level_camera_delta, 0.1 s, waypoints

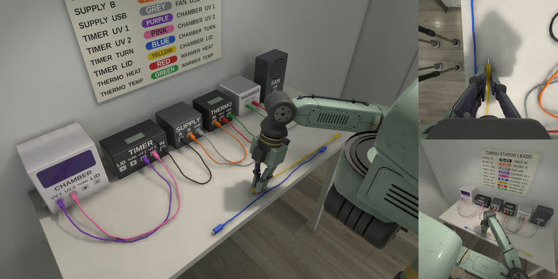R 126 626 557, -15 98 -13, -64 1 77, 9. Base. Camera 647, -2 63 77, 100 3 0

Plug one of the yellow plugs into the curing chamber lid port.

R498498500500500500491 B500500500
